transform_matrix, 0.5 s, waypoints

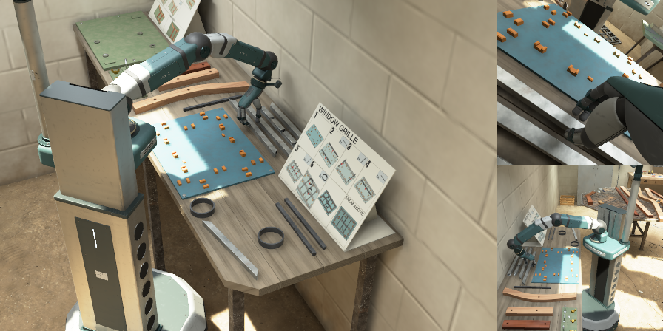R 530 -294 25, -2 -22 -98, -70 70 -14, 24, tips 15 28 125, 21 66 126, 4 67 125. Base. Camera -1492 -1048 1431, 75 29 -60, 36 -93 0
matrix: -0.711 -0.703 -0.019 0.530 -0.683 0.697 -0.216 -0.294 0.165 -0.141 -0.976 0.025; gripper: 0.024; thumb: 0.015 0.028 0.125; index: 0.021 0.066 0.126; middle: 0.004 0.067 0.125
base: 0.000 0.000 0.000

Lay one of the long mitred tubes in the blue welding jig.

matrix: -0.713 -0.701 -0.016 0.529 -0.683 0.699 -0.214 -0.294 0.161 -0.141 -0.977 0.011; thumb: 0.015 0.027 0.125
